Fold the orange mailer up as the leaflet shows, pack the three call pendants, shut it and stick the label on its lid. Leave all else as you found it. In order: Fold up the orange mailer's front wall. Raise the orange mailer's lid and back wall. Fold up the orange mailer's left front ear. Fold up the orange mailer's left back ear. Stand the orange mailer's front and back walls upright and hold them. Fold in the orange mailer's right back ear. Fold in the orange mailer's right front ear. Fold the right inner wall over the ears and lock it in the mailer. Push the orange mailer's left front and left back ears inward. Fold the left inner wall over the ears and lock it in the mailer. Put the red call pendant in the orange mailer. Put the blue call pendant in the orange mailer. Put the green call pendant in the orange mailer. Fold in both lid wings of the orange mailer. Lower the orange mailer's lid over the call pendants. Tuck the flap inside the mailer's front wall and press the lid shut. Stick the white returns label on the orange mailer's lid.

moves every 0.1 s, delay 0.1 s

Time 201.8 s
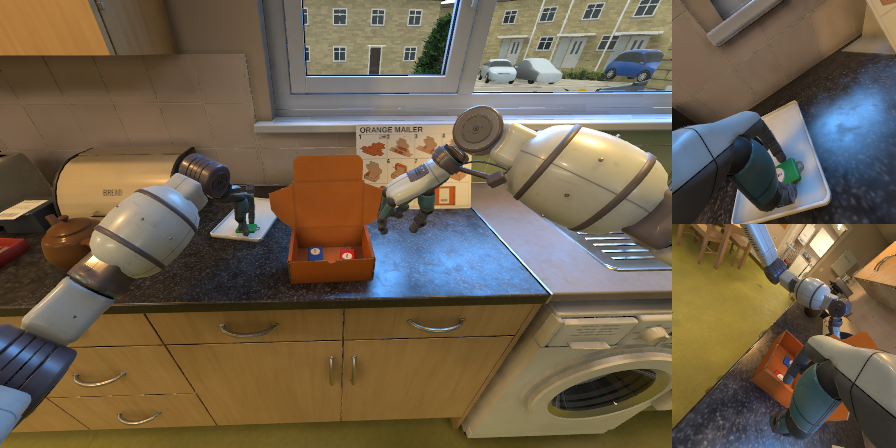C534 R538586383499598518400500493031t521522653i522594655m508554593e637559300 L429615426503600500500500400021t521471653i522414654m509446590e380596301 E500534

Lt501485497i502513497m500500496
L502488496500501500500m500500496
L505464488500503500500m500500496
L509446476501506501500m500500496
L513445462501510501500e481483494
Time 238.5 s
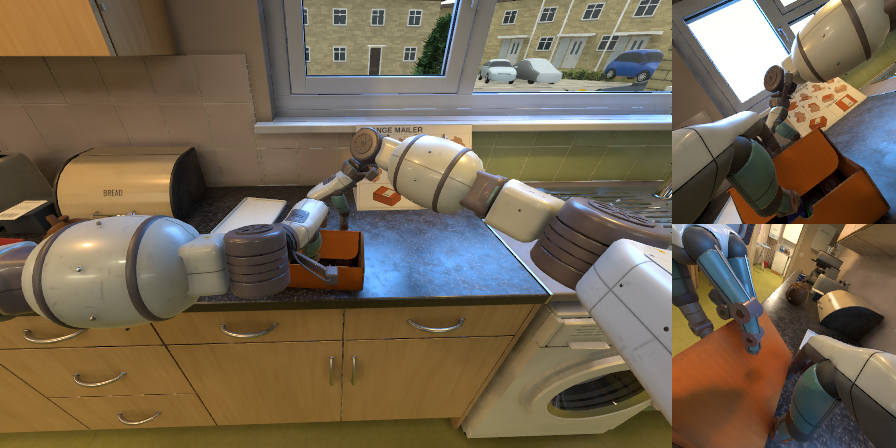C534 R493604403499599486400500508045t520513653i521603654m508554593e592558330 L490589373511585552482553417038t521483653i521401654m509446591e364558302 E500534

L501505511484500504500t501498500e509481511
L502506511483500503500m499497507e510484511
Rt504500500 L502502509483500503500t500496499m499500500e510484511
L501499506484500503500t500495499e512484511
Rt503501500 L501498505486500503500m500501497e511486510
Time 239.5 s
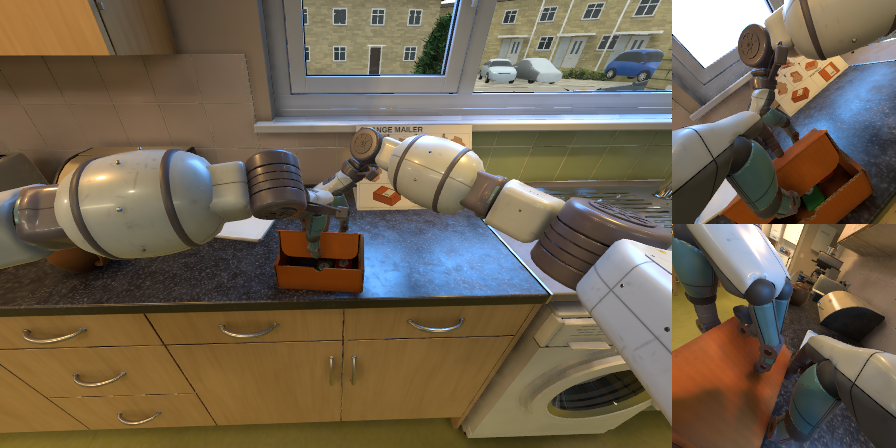C534 R492604403499599486400500507046t523512653i522603655m508554593e592558329 L490591377503599515479515403039t521483653i521401654m508445593e371547310 E500534

L500500500t501495500
L500501499501500500500
Rt500501500i499500499 L499503497503500500500
L499505494504500499500
L499506493504501499500i500502500
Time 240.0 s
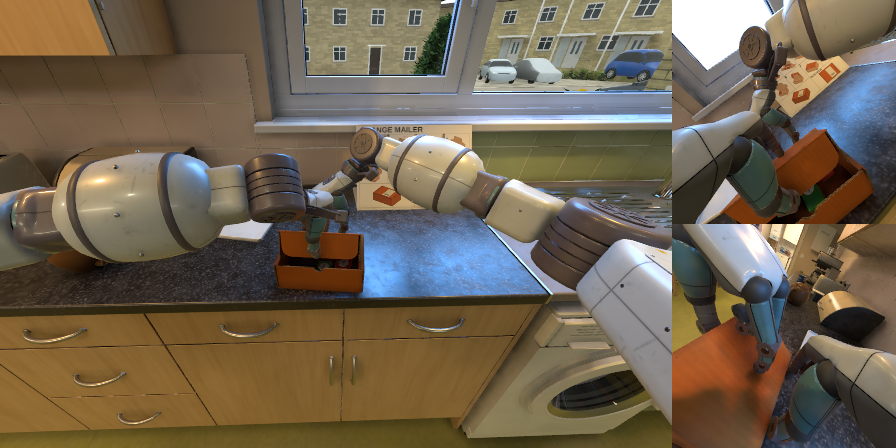C534 R492604403499599486400500507046t522512653i521603654m508554593e592558329 L490592376504598518479519404038t522481653i522400655m508446593e370548309 E500534

L499506494503501499500t500497500i500502499
L499505495t500495500i501507499m500500499
Rt501501500 L499506495501500500500m500500497
Rt500501500 L500506495500500500500i501508500m500501496
Rt499500500 L500506496m500500496
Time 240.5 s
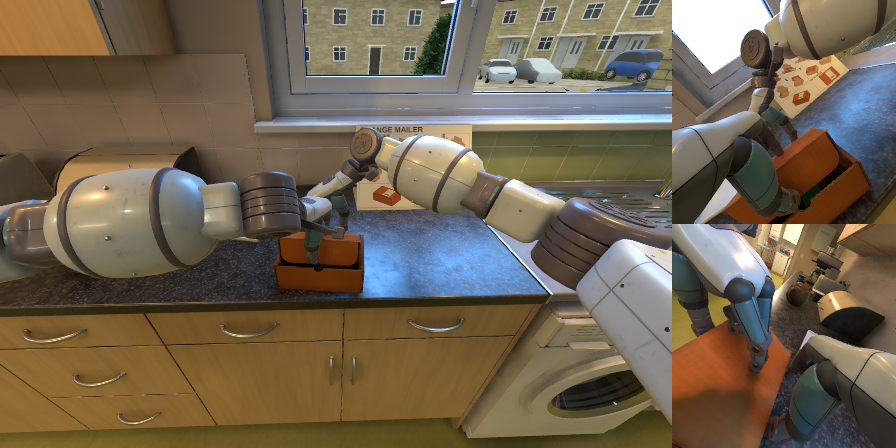C534 R492604403499599486400500507045t523513653i521603654m508554593e592558329 L490594373505597522479522405038t522481653i521399654m508446590e368551307 E500534

Lm500500497
Lm500500498
Lm500500498
hold
L500502499
L500502498497500501500m500500499
L500503497496500501500t499495500i501508500
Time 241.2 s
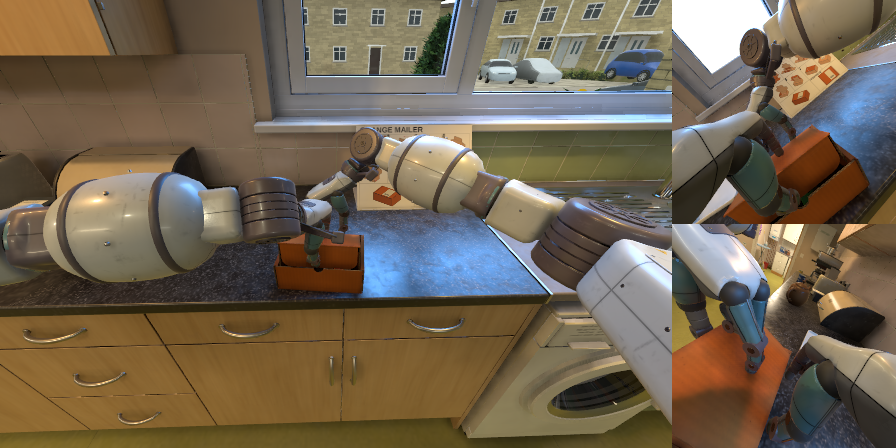C534 R492604403499599486400500507045t522513653i521603654m508554593e592558329 L490595373505598521479522405038t522481653i521399654m508446586e368551307 E500534

L500503497495500501500
L499505496496500501500
L498505496
L498506495
L498506495500501500500t500494499
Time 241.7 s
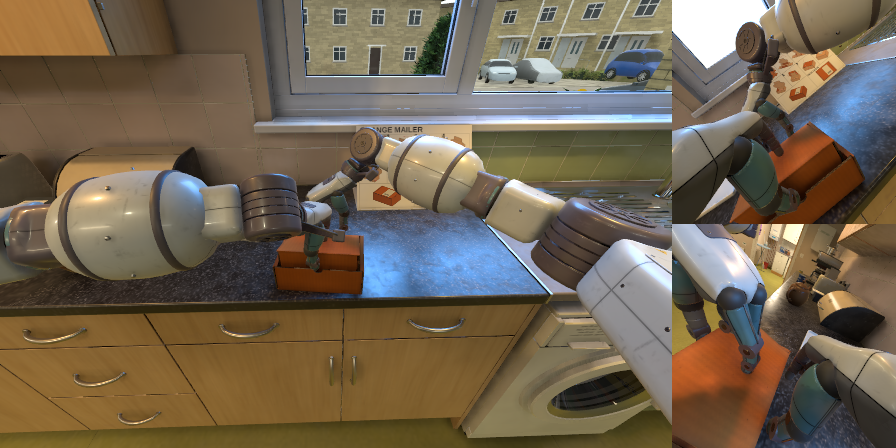C534 R492604403499599486400500507045t522513653i521603654m508554593e592558329 L489596371504598518479518404039t522481654i521397655m508446585e368551307 E500534

L498507495501501500500t500493499i501510500e495501496
L499508496501500500500t500492499i501512500m500500499
L499509496501500500500t500491499i501513499
L499511497501500500500t500491499i501514499m500500498
L499513497501500500500t500491499i502515499
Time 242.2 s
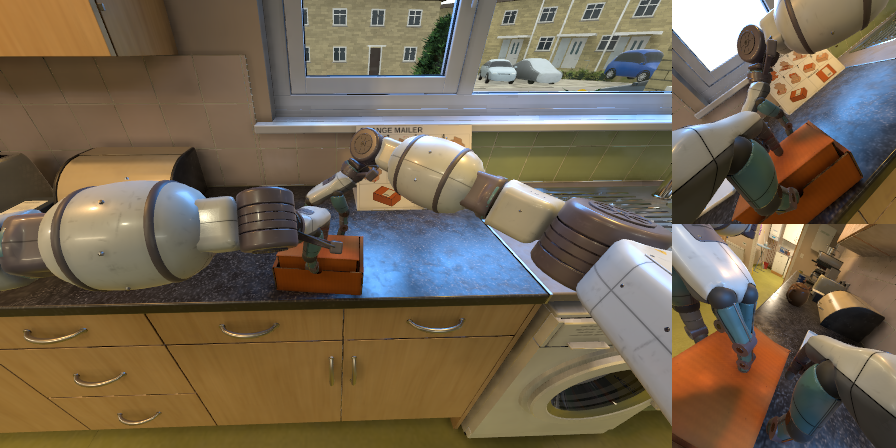C534 R492604403499599486400500507045t522513653i521603654m508554593e592558330 L489598370505597522478522405035t522477653i520398655m508446584e367552306 E500534

L499513498501500500500t499491499i502515499m500499498
L499512498501500500500t499491499m500499497
L499509499t498493499i502513499
Lt498495499i502511499m501500497
Lt498498500i501509500
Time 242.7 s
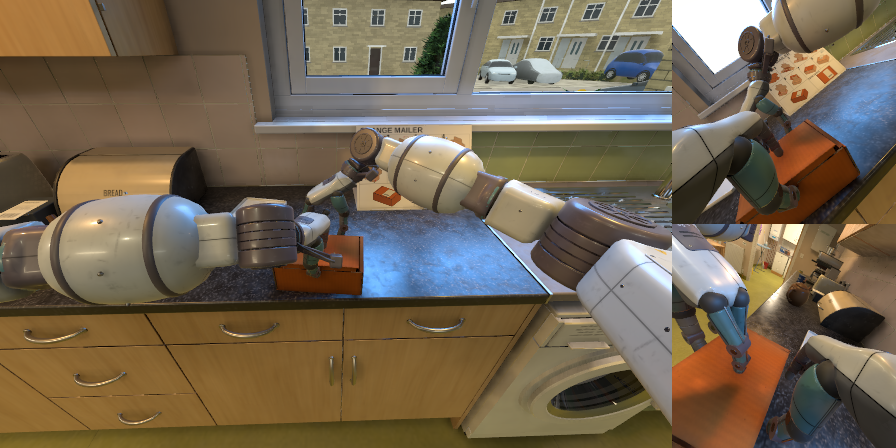C534 R492603403499599486400500507045t522513653i521603654m508554593e592558330 L489600369505597525479526406035t524477653i520398654m509445581e366555305 E500534

Lt498500500i501507500m501500500
Lt498501500i501506500m500500502
Lt498501500i501505500m499501504
Lm499501505
Lt498498500i501507500m500500503
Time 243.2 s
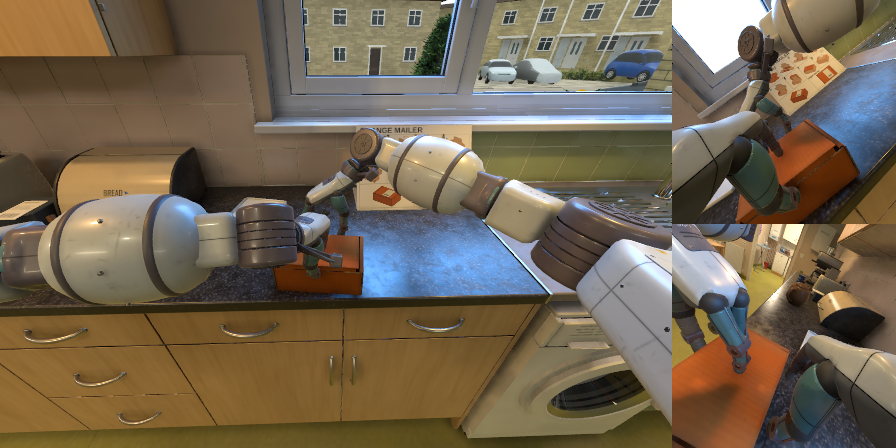C534 R492604403499599486400500507045t522513653i521603654m508554593e592558330 L489600369505597525479525406036t524479653i520398654m508446584e366555305 E500534

L498502501499501500500t498496500i502509500m500499500
L498492499m500499497
L497487494
L497488486i500504500e496490497
L498494479t499507500i499496500m500502510e495493496
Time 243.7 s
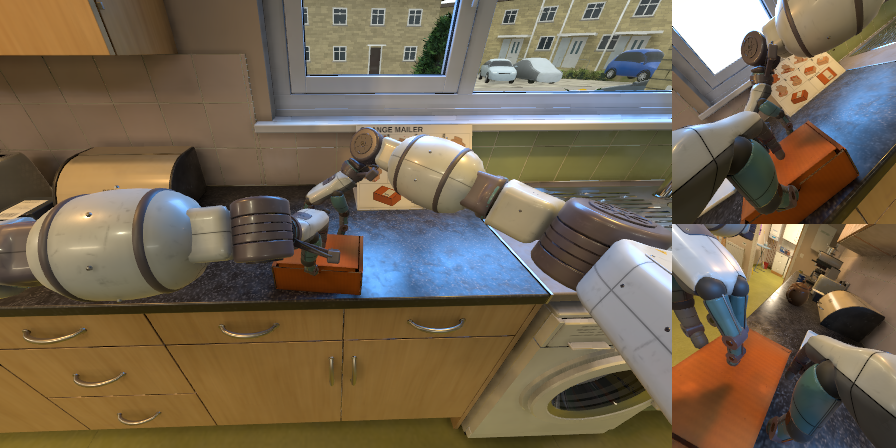C534 R492604403499599486400500507045t522513653i521603654m508554593e592558329 L488596366506597524479525406029t522475653i522407654m509445582e365552303 E500534

L499497477e495496496
L499498485t500506500m500500509
hold
hold
R501501501 L500501499
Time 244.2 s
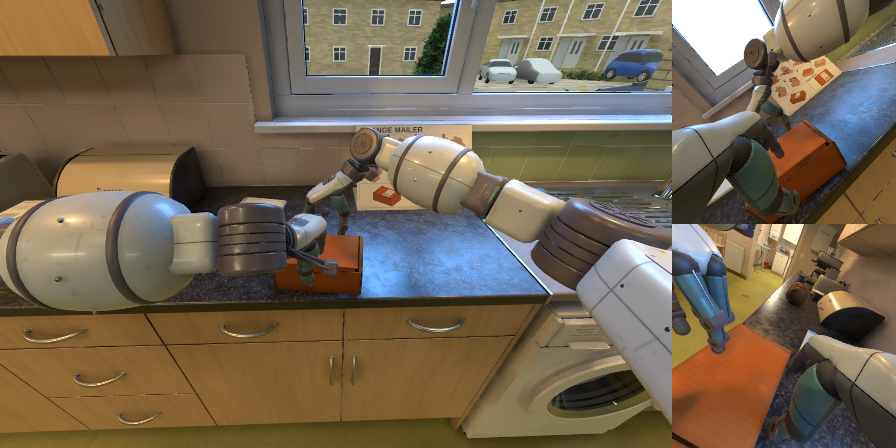C534 R492604403499599486400500507045t522513653i521603654m508554593e592558329 L488595360505597524478525406037t521482653i521402654m509446593e364551303 E500534

R501501502 L500501496
L499504496
L499507498
L499509500
L500509500
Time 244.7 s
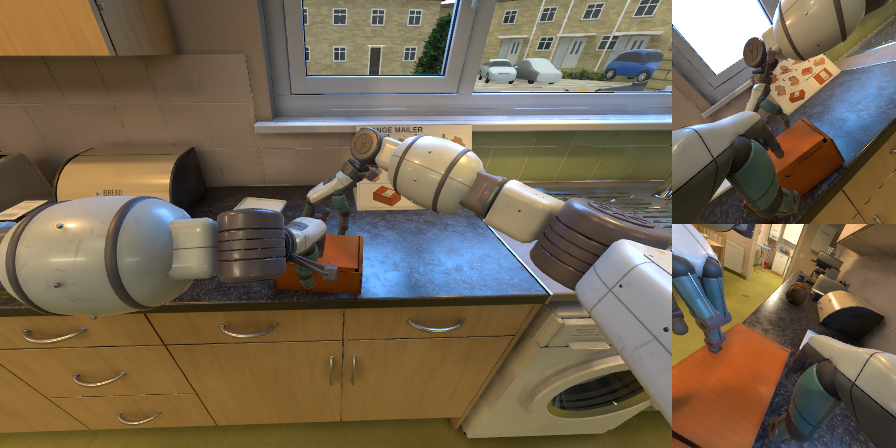C534 R492604403499599486400500507045t522513653i521603654m508554593e592558329 L487597358505597524478525406038t521482653i521402654m509446593e363553302 E500534

L500509499
L500508499
L500506499
hold
hold
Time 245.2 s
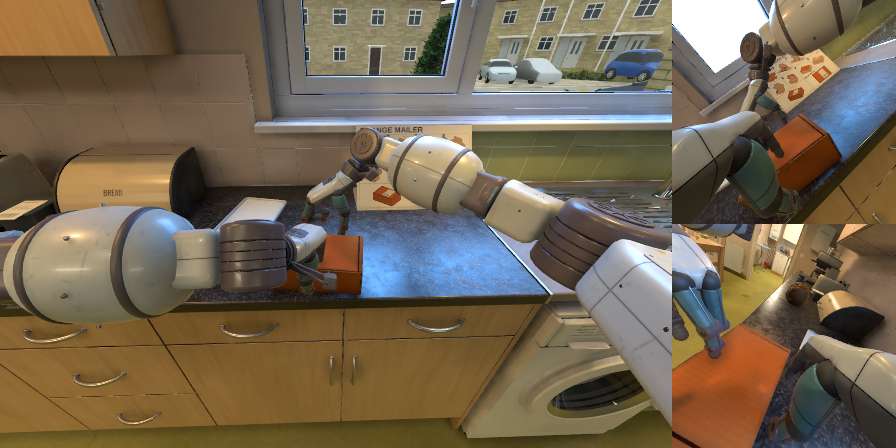C534 R492604403499599486400500507045t522513653i521603654m508554593e592558329 L487600358506597524478525406038t521482653i521401654m509446593e363555302 E500534

L500501500499500500500
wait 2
R501486507t500504500i501496500 L500502501
R505471514t500507500i501492500 L499503501499501500500
R520458515t500510500i501489501 L498503501
R536459509t500511500i501489501e516478496 L498503501499502500500i501501501
R551464504501500500500t500510500i501489500e530480490
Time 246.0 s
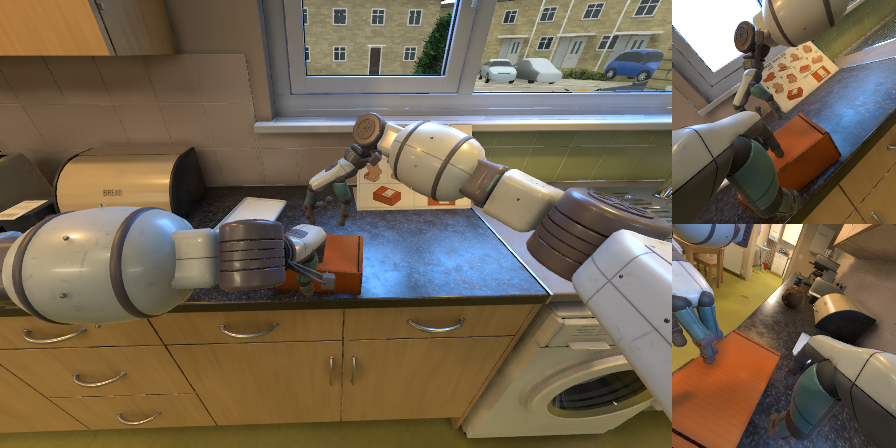C534 R498592407499599486400500507033t522521653i522594655m508554593e593552330 L487601358506597523478524406038t521482653i521401654m509446593e363555301 E500534

R558472500502499500500t499509500i500495500e535485487
R562482496502498500500t499503500i500495500e539493483 L501501504500498501500i500501500
R563488494502497499500t500502500i500496500e540498479 L501501509500497501500
R565493492503497499500t500499500i500499500e541499478 L501501512499497500500
R566495491503497500500t501505499i501495499m500500499e540499477 L501501512499497500500
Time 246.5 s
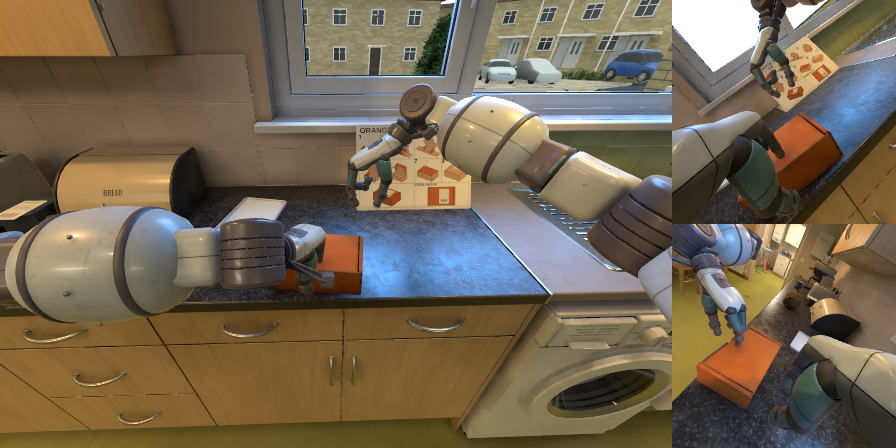C534 R527581406499600490400500504019t521530653i523584655m508554593e612548321 L487601360505597524479524405037t522482653i522404655m509446593e364555302 E500534

R567495490503497500500t500501500i500499500m500500501e539499475 L500501512500497500500i500498499
R566495491503497500500t500501500i500499500m500500501e535499475 L501502512500496501500
R566496491502497499500t500506499i500494499m500500498e532498475 L501502512500496500500
R567496491502498499500t500501500i499500500m500500499e530497476 L501499511499497500500i499498500
R567496491503498499500i500501500e529498475 L500489507
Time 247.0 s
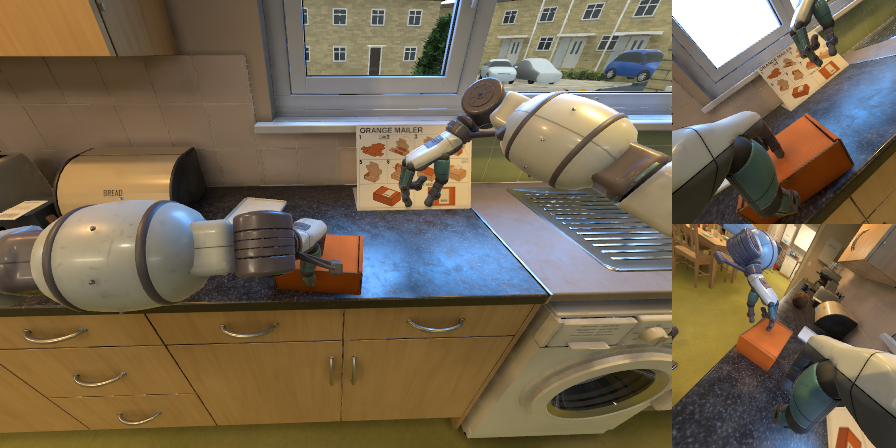C534 R560578402500600496400500500013t521534653i523580654m508554592e631547308 L487601366504597524484524404038t521482653i522403654m509446593e366555305 E500534

R562495491503497500500m500500501e525498477 L497476503500499500500i499498501e499484501
R540496494m500500501 L480464498505498500500i500500501e484480487
R516498497 L459460494508497500500e467481469
L444463492510496500500e457486456
R496499500 L439468493510496499500e455489448
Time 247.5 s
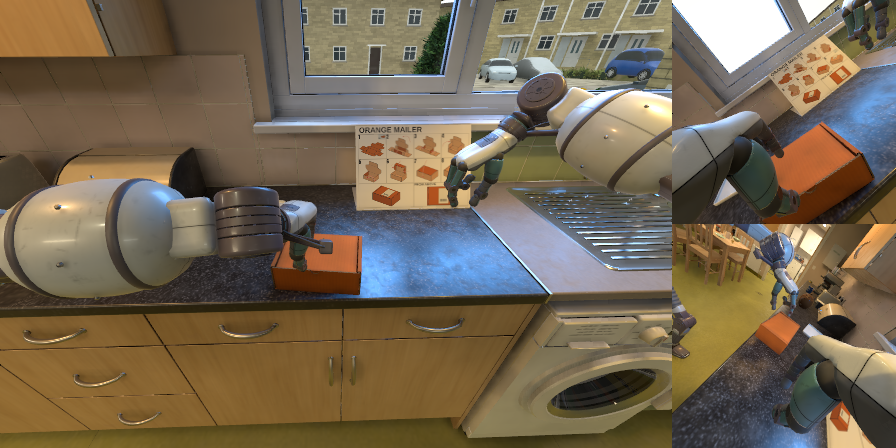C534 R581577399499600500400499497015t521533653i523583655m509554593e637547302 L477587366503595530487530406038t522482653i521401655m509446593e355548295 E500534

R498500500500500499500 L439475494509496499500e457493443
L439479496509497500500e459494437
L437485496508497500500e460496431
L433489496508497500500e465497427
L431492496508496499500e470497425
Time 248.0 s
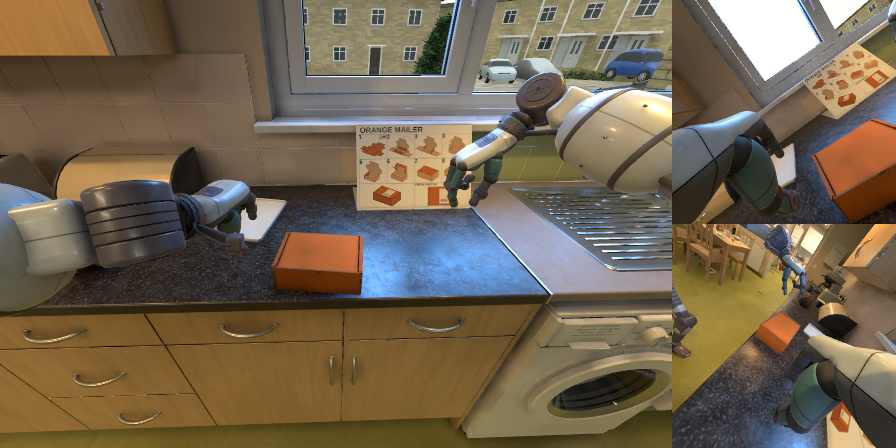C534 R581577398500600500400500497015t521533653i523583655m509554593e637547302 L446575364502589545493545411038t522482653i521402655m509446593e336544263 E500534

L431493496508497499500
L432493496508497500500
R501502500 L432494496508497500500
L433492497509497499500
L432493497509497499500
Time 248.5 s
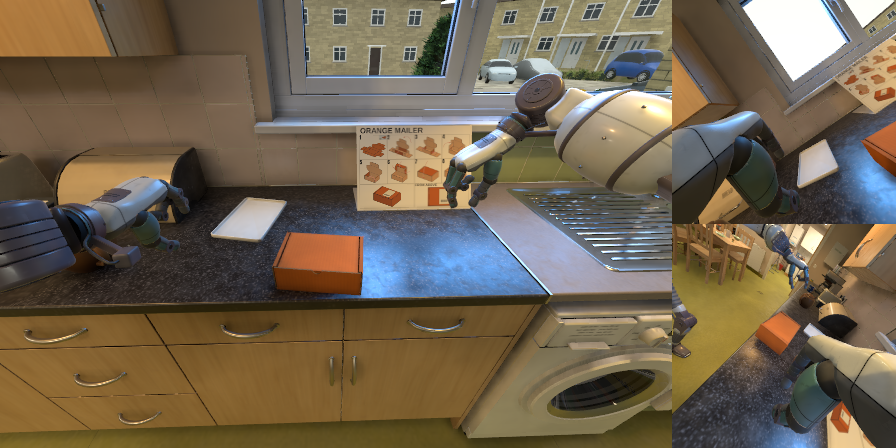C534 R581577399500600500400500497015t521533653i523583655m509554593e638547302 L412572363500582557498557418038t522482653i521402655m509446593e327542226 E500534

L432493497508497500500e498494443
L436494497507497500500e501497451
L459496498505498499500
L483498499
hold
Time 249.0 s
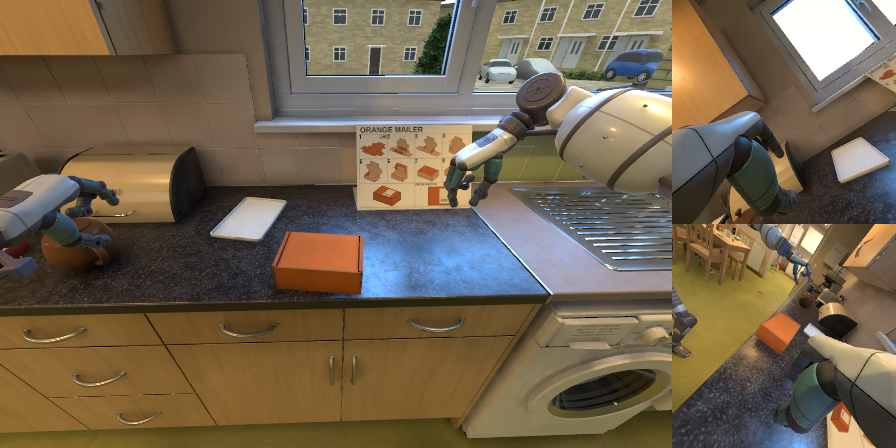C534 R581576399500600500400500497015t521533653i523583655m509554593e638546302 L384568362498575566502566425038t522482653i521402655m509446593e327539206 E500534

hold
hold
hold
hold
B500503500
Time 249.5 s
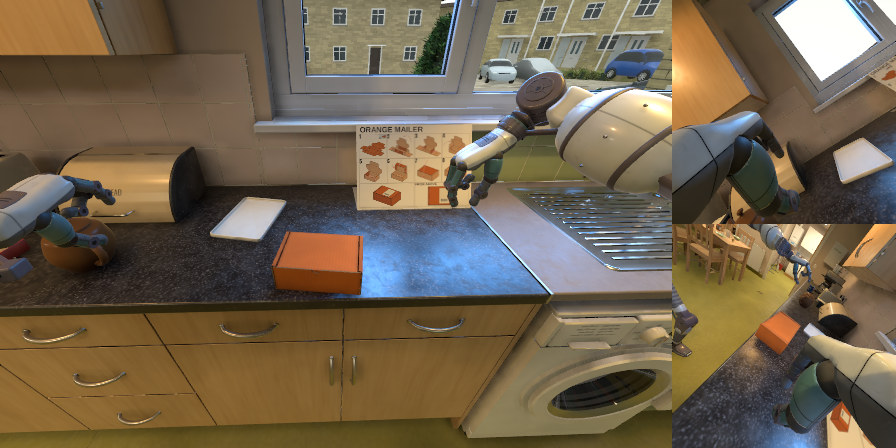C534 R581576399500600500400500497015t521533653i523583655m509554593e638547302 L384568362498575566502566425038t522482653i521402655m509446593e327539206 E500534

B500507500
B500513500
B500519500
B500524500
B500529500
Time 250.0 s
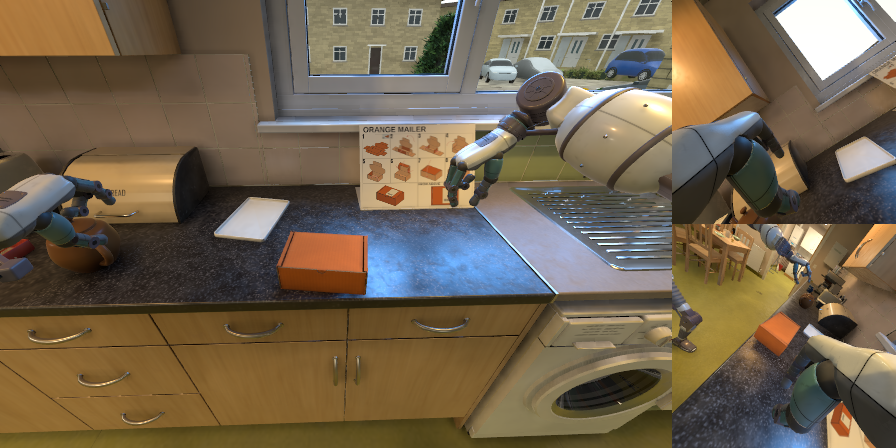C534 R581577398500600500400500497015t521533653i523583655m509554593e636547302 L384568362498575566502566425038t522482653i521402655m509446593e325539206 E500534

B500532500
B500535499
B500537499
B500539500
B500540500
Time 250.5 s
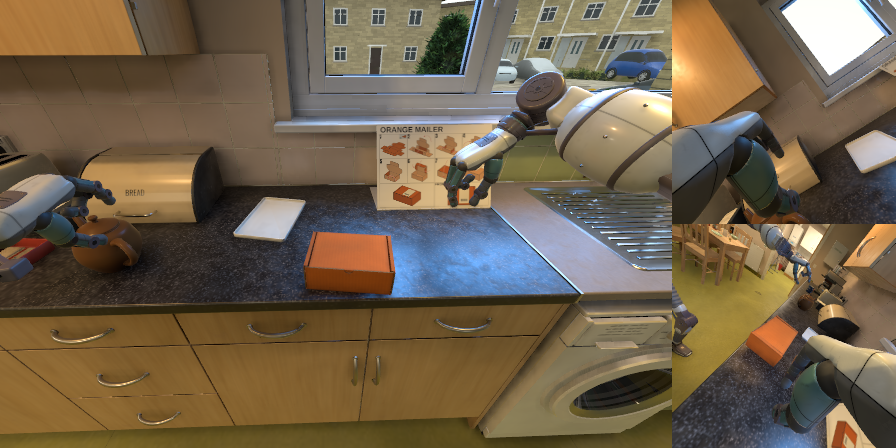C534 R581577399500600500400500497015t521533653i523583655m509554593e637547302 L384568362498575566502566425038t522482653i521402655m509446593e327539206 E500534

B500540500
B500539499
B500537500
B500535500
B500531500
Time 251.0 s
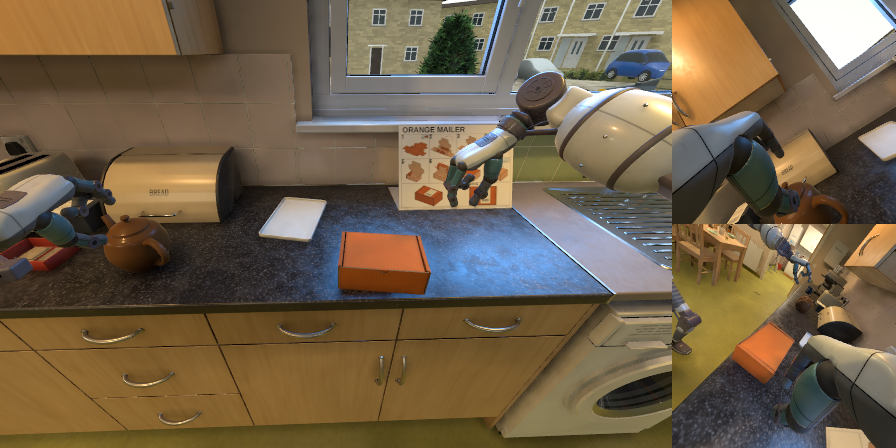C534 R581577399500600500400500497015t521533653i523583655m509554593e638546302 L384568362498575566502566425038t522482653i521402655m509446593e327539206 E500534

B500527500
B500522500
B500518500
B500512499
B500507500
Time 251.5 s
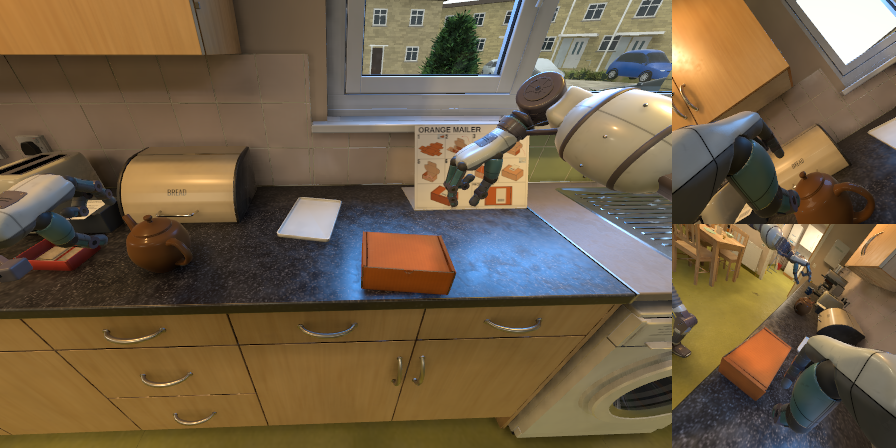C534 R581576399500600500400500497015t521533653i523583655m509554593e638546302 L384568362498575566502566425038t522482653i521402655m509446593e328539206 E500534

hold
hold
hold
hold
hold
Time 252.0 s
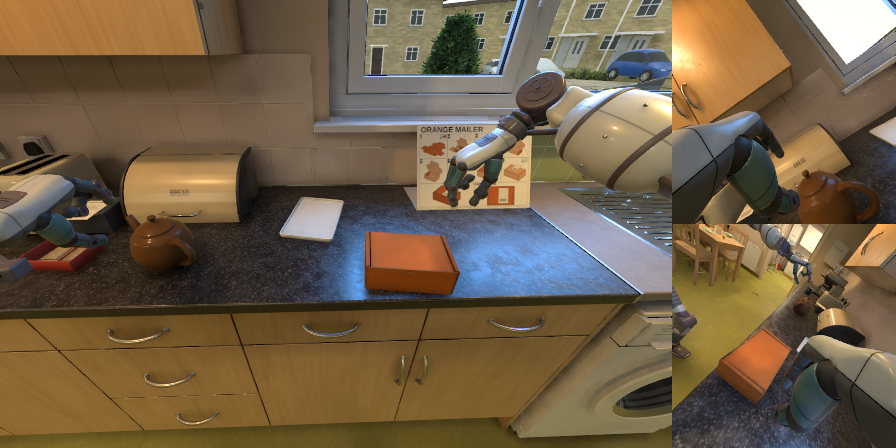C534 R581577399500600500400500497015t521533653i523583655m509554593e637546302 L384568362498575566502566425038t522482653i521402655m509446593e327539206 E500534

hold
hold
Le500495499
hold
Le500493500
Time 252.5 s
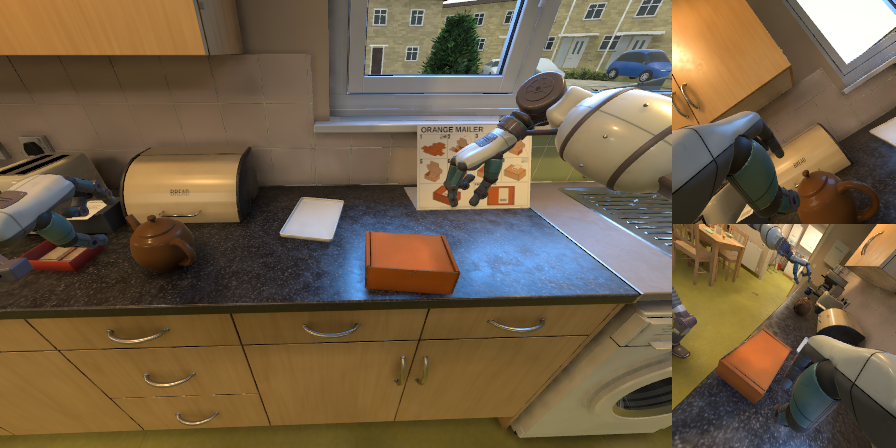C534 R581576398500600500400500497015t521533653i523583655m509554593e638547302 L384567362498575566502566425038t522482653i521402655m509446593e327538206 E500534

hold
Le501491502
hold
Le501491502
hold
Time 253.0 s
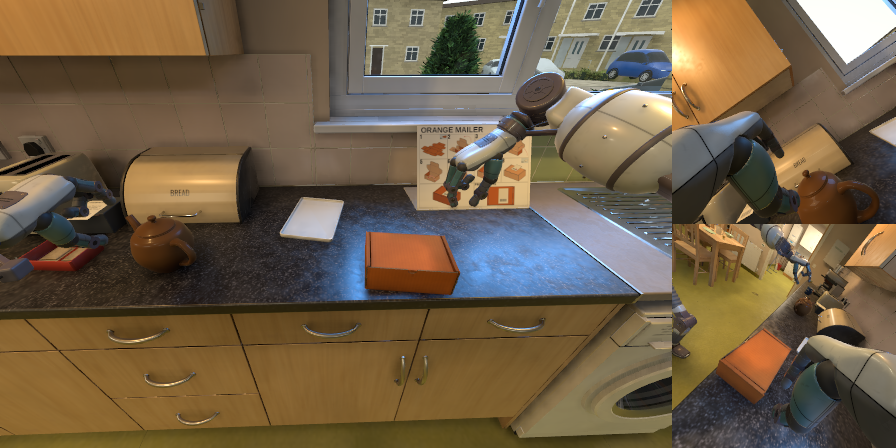C534 R581577399500600500400500497015t521533653i523583655m509554593e638547302 L384568362498575566502566425038t522482653i521402655m509446593e327535206 E500534

Le500491499
hold
Le501491501
hold
L500500500e501488501
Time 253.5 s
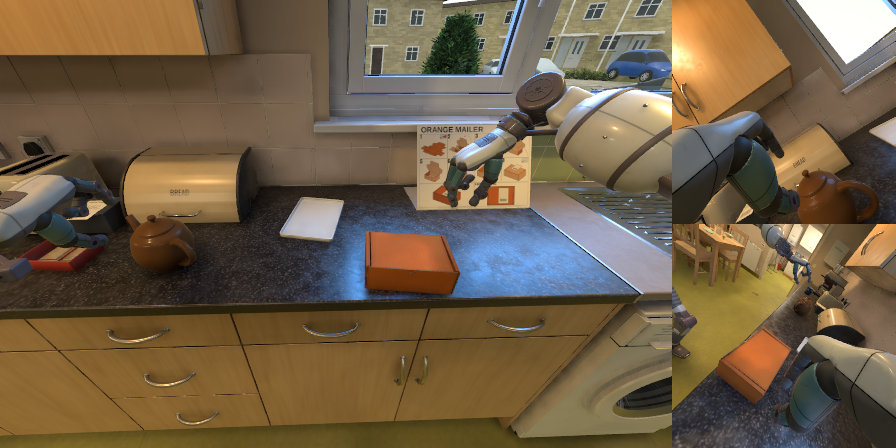C534 R581576398500600500400500497015t521533653i523583655m509554593e638546302 L384568362498575566502566425038t522482653i521402655m509446593e328531207 E500534

L490500503499500500500t500497500i500504499
L466504509496500500500t500494500i501507499
L443505515494499500500t500491500i501510500
L431508517492499500500t500489500i501510500
L432507517492499499500t500490500i501510500
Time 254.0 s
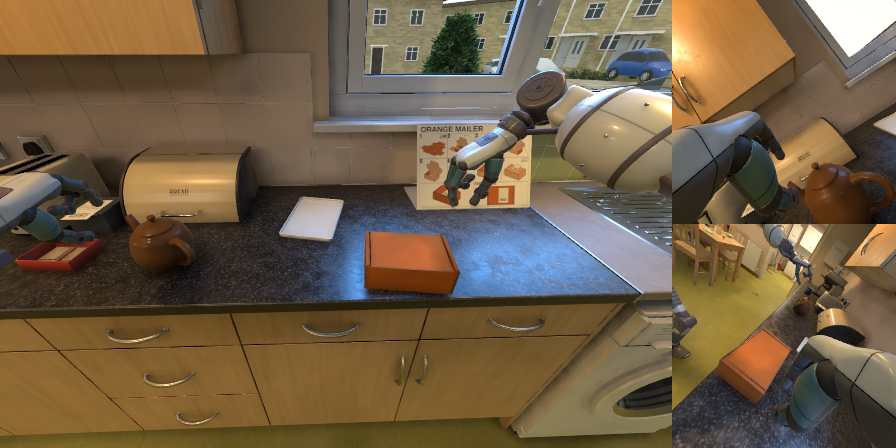C534 R581576398500600500400500497015t521533653i523583655m509554593e638546302 L366570366497580561503561420025t522474653i522411655m509446593e328525205 E500534

L436506517492499499500t499492500i500504500e501490508
L440506516493498500500t500498500i500503500e499500510
L442507517494498500500t500502500i500499500e498506513
L443509519496499500500t501495499i501507499m500500499e498506517
L447515523499499500500t500498500i500501500m500500501e497514522
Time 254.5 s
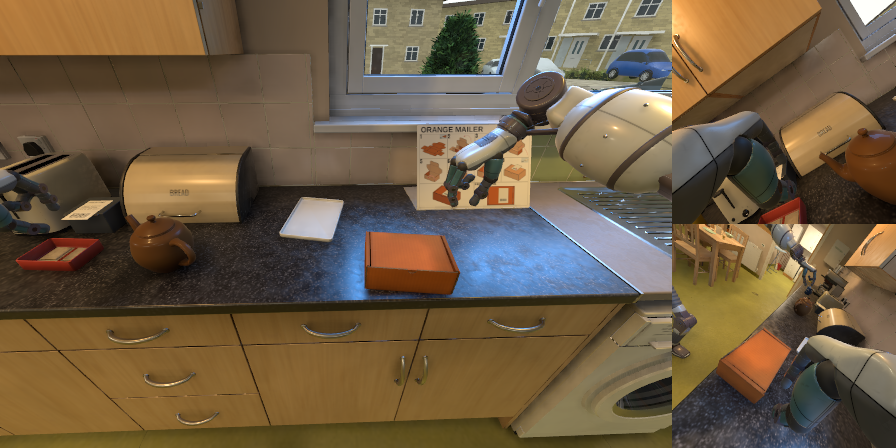C534 R581576399500600500400500497015t521533653i523583655m509554593e637547302 L338573373498586552505552415017t521469653i523416655m509446593e328524211 E500534

L452519529504499501500t501493499i501506499m500500499e496527525
L464523530507499501500t500502501i500498501m500500501
L476524528509499501500t500501501
L484521526511499501500i499497501
L488518525511500502500
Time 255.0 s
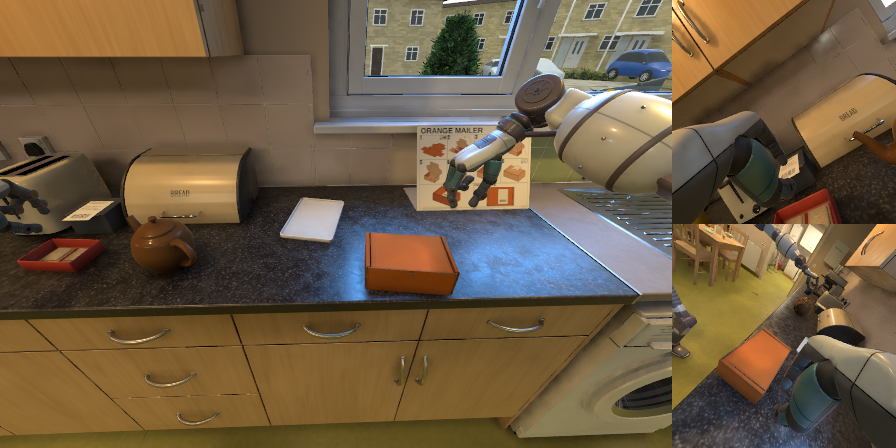C534 R581578399500600500400500497015t521533653i523583655m509554593e638547302 L319584387497581559506559419013t522466654i523418655m509446593e327539222 E500534

L492515520509500502500
Re500502501 L495511516507500501500
L497511513506500500500
L494507513507499501500
L495524510505499500500
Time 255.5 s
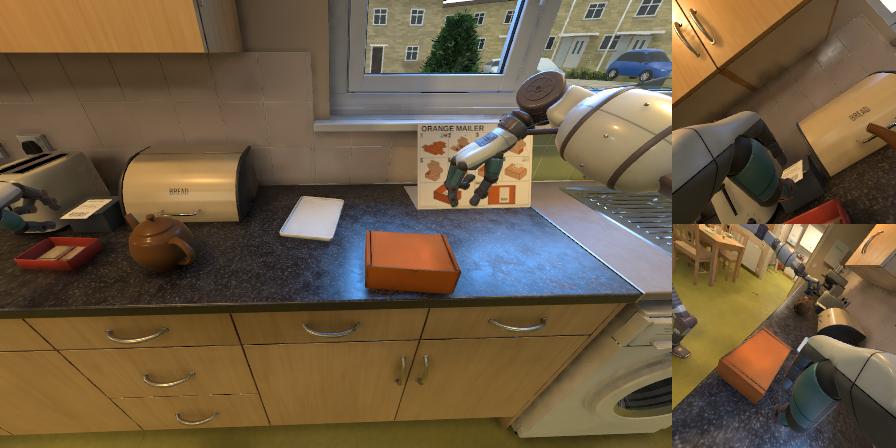C534 R580575399500600500400500497015t521533653i523583655m509554593e637546302 L316587395496573569504569428014t522466654i523417655m509446593e327552227 E500534

L493514513506499500500
L495509513505500501500
L497511511505500501500
L498509510505500501500
L499508507504500500500
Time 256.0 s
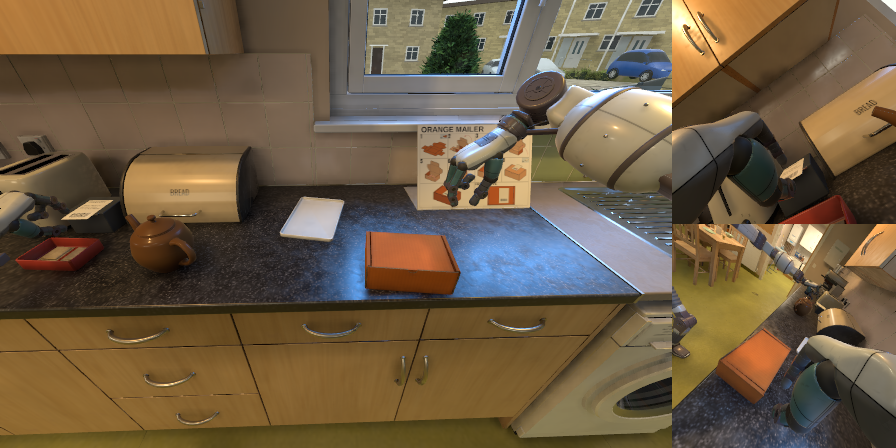C534 R581576398500600500400500497015t521533653i523583655m509554593e638546302 L313594401495566575504575434014t522466654i523417655m509446593e331568232 E500534

hold
hold
hold
hold
hold
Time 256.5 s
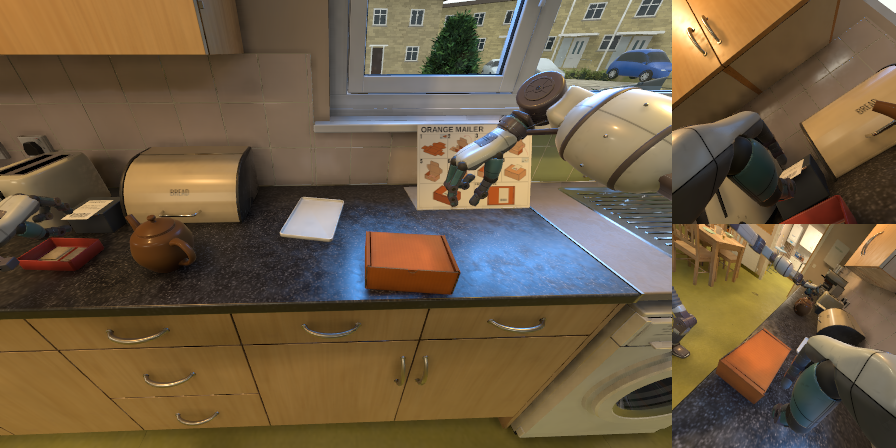C534 R581576398500600500400500497015t521533653i523583655m509554593e638546302 L313595402495564577504577436014t522466654i523417655m509446593e331571233 E500534

hold
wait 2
L494505506
L488509511500501500500
L485513514
L485511512499501500500
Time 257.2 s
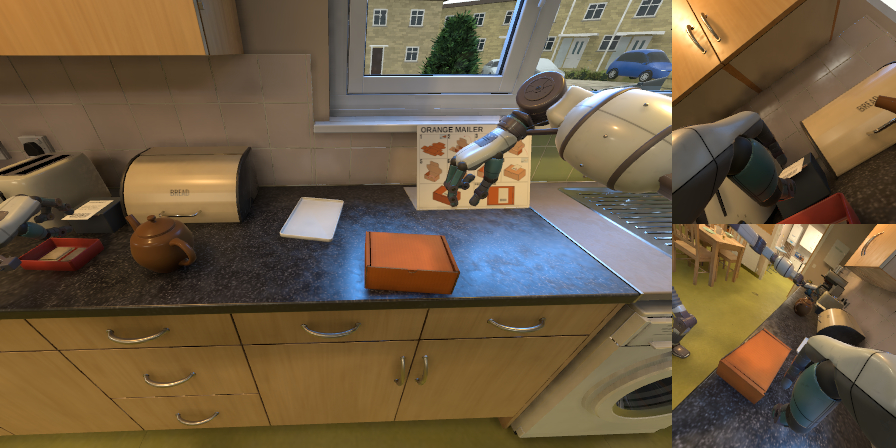C534 R581576398500600500400500497015t521533653i523583655m509554593e638546302 L310597405496564577504577436014t522466654i523417655m509446593e332570237 E500534

L491508507
hold
L500501499500500500500
hold
hold
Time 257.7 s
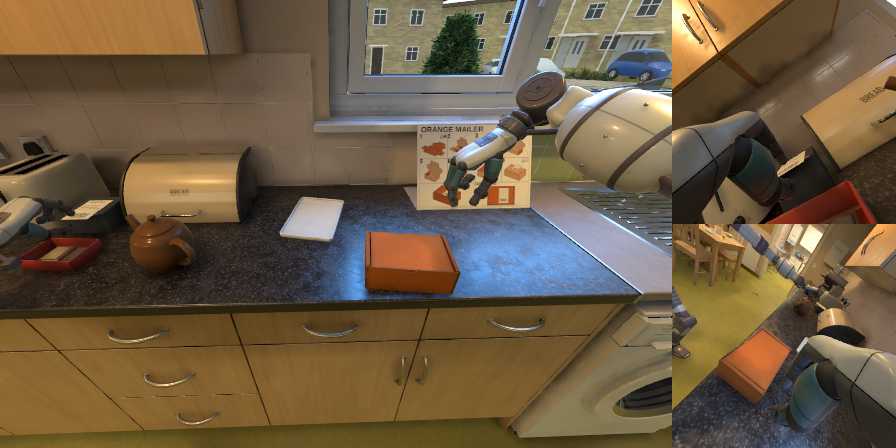C534 R581576398500600500400500497015t521533653i523583655m509554593e638546302 L307600408496564576503576436014t522466654i523417655m509446593e332569240 E500534

L499501507
L499502514
L499502518
L499502516500501500500
L499501510
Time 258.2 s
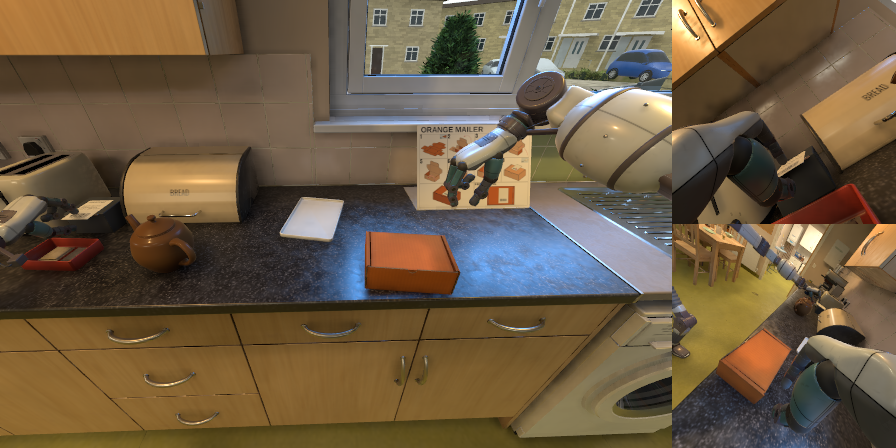C534 R581576398500600500400500497015t521533653i523583655m509554593e638546301 L307601413497565576503576436014t522466654i523417655m509446593e334570247 E500534

hold
hold
hold
hold
Lt500494500i501505500
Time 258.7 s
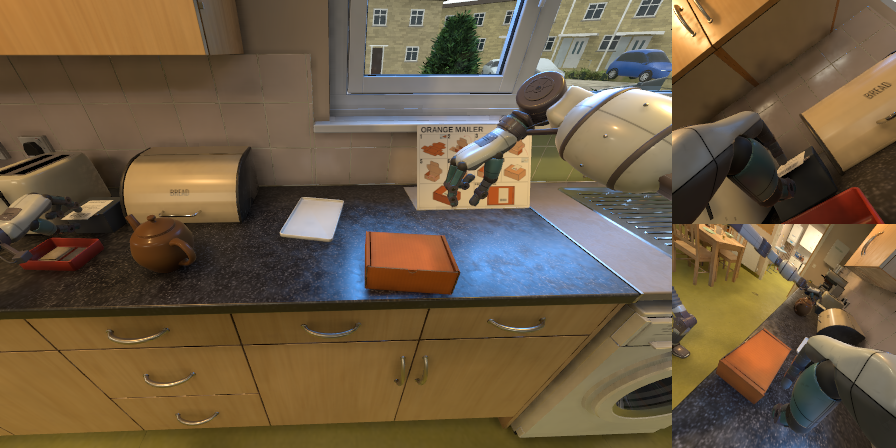C534 R581576398500600500400500497015t521533653i523583655m509554593e638546302 L307601414497564576503576436014t522466654i523418655m509446593e334570248 E500534

Lt500493500i501506500
Lt500493500i501506500
Lt499494500i500506500
Lt499494500i500506500
Lt500494500i501506500
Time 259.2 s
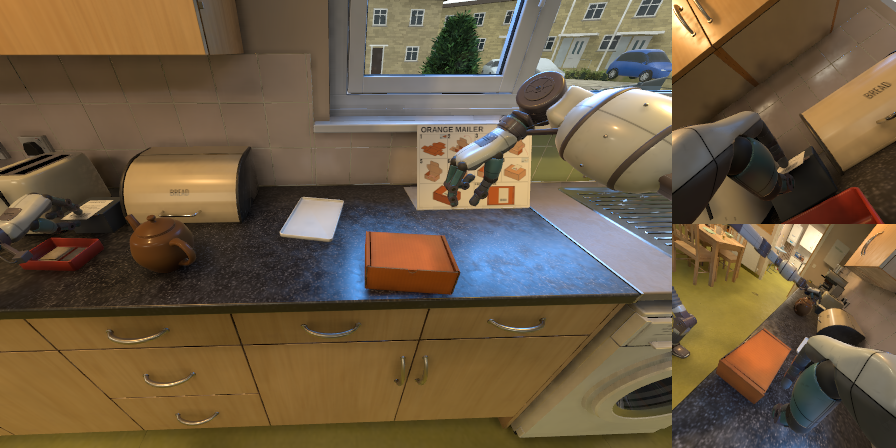C534 R581576398500600500400500497015t521533653i523583655m509554593e638546302 L307601414497564576503576436000t521456654i524426655m509446593e334570248 E500534

Lt500494500i501507500
Lt500495499i500502499
Lt501495498i501505498m500500499
Lt501493497i501507497m500501496
Lt500495498
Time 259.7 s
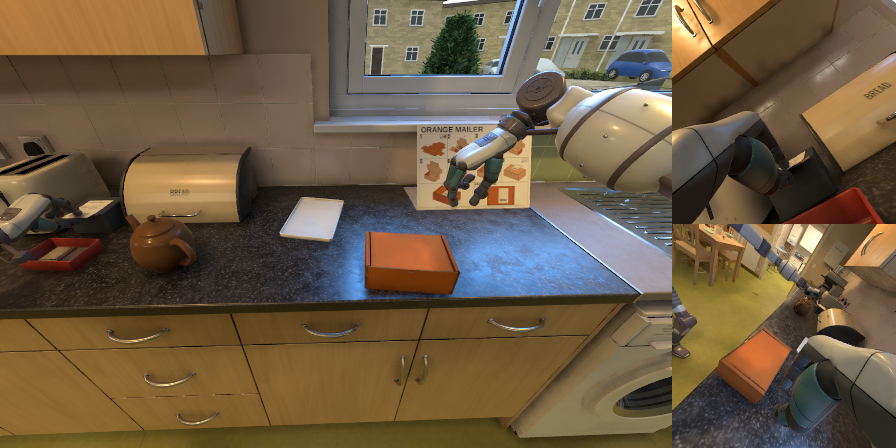C534 R581576398500600500400500497015t521533653i523583655m509554593e638546302 L307601414497564576503577436000t521452653i524429655m509446591e334570248 E500534

Li501508498m500500496
Lm500500496
Lt501495499m500500496
Lt501494498i502508497m500500496
Lm500500496
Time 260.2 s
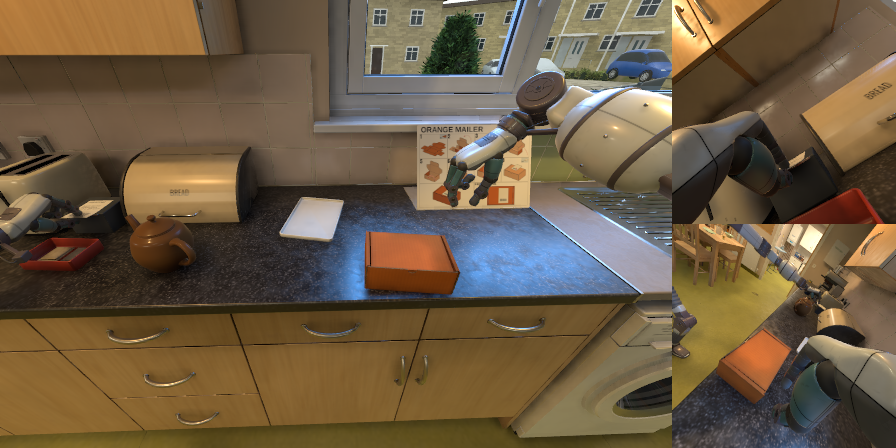C534 R581576398500600500400500497015t521533653i523583655m509554593e638546302 L307600414497564577503577436000t521452653i524429655m509446585e334570248 E500534

Lm500500496e502507499
L500501500500500500500i501509498m500500496
Lt500496499e503510499
Lm500499498
Le503511499
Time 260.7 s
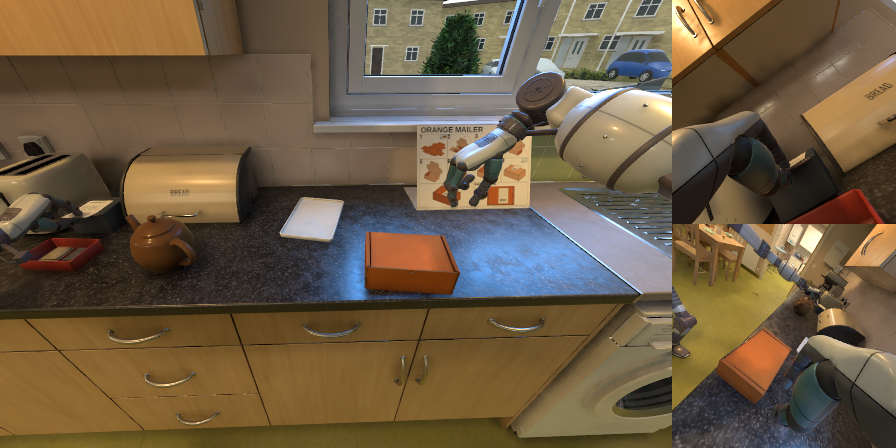C534 R581577399500600500400500497015t521533653i523583655m509554593e637547302 L307601415497564577503577436000t521452653i525430656m509445580e335574248 E500534

Lt501494498i501508497m500498498
Le503512500
hold
Le504512501
Le504512501
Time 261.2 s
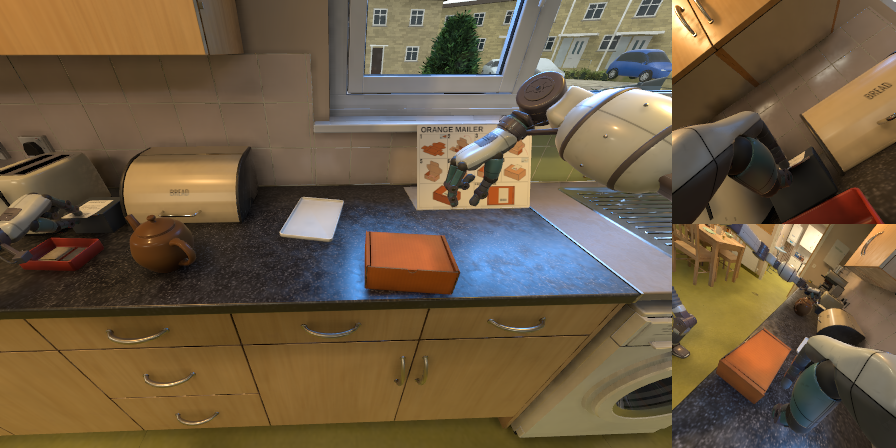C534 R581576399500600500400500497015t521533653i523583655m509554593e638546302 L307600414497564577503577436000t522451653i524430655m509444578e337578248 E500534

Le505513501
Le504512501
Le505512501
Le505513502
L500501501e506513502
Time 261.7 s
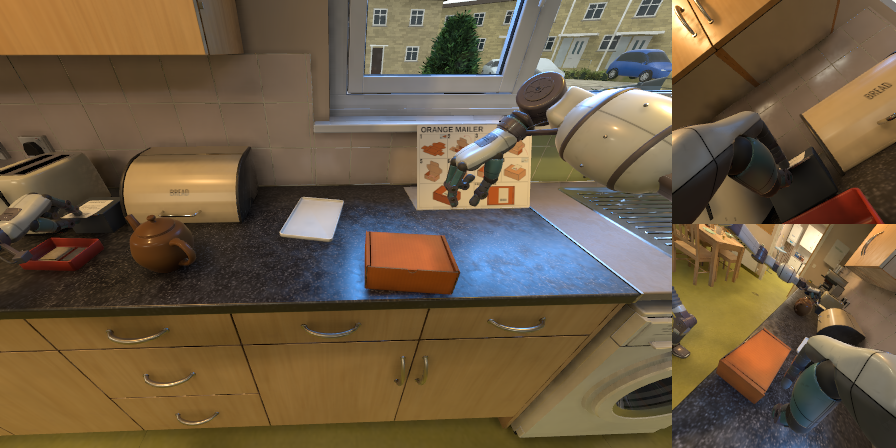C534 R581576399500600500400500497015t521533653i523583655m509554593e638546302 L307600414497564577503577436000t522451653i524430655m509444578e339585248 E500534

Le507515503
Le509517503
Le510518504
Le511519505
Le513521506
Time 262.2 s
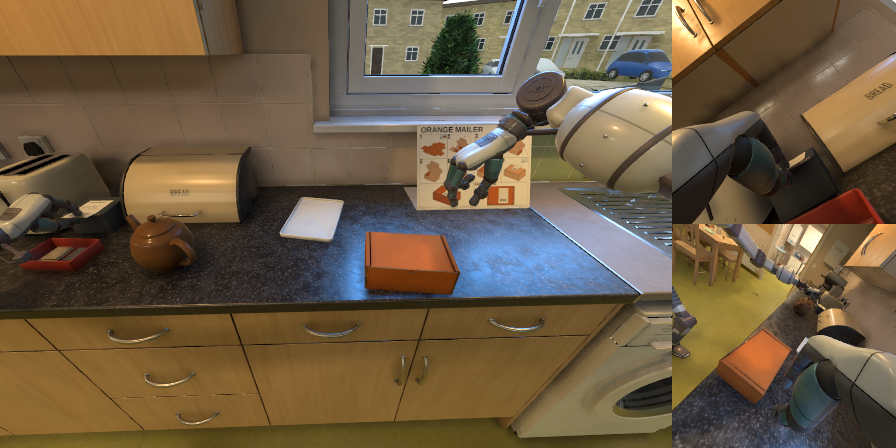C534 R581577399500600500400500497015t521533653i523583655m509554593e638546302 L307601414497564577503577436000t521451653i524430655m509444578e343593250 E500534

Le515523508
Le517524510
Le519524512
Le522525514
Le524525517
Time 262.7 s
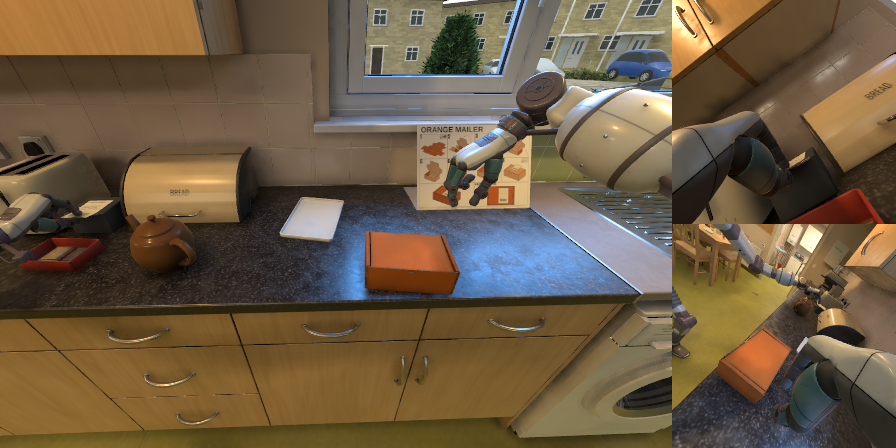C534 R581576399500600500400500497015t521533653i523583655m509554593e638546302 L307601414497564577503577436000t522451653i524430655m509444578e352605255 E500534

Le526524519
Le528522522
L500501500e530520524
L500495499e520512518
L500485498e506502507
